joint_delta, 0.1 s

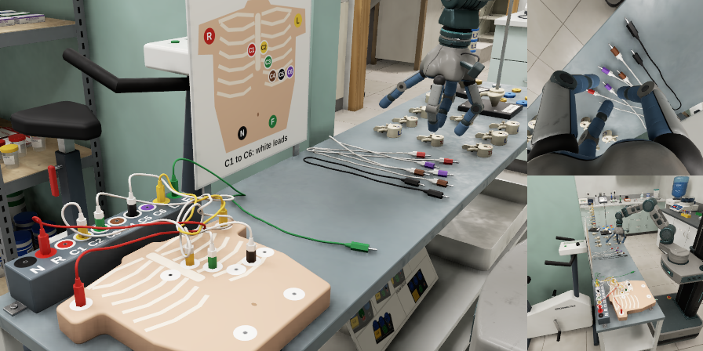R joints 80 -40 33 86 -7 58 -39, 455 -434 117, 8 1 -100, 99 9 8, 147, tips 0 -47 158, 18 0 157, 0 119 142, -18 0 157. Torso joints 550. Base. Camera 35 651 459, 58 -72 -39, -78 -63 0

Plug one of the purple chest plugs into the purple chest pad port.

R503494527525511446491500t500500500i500500500m500500500r500500499 B500500500
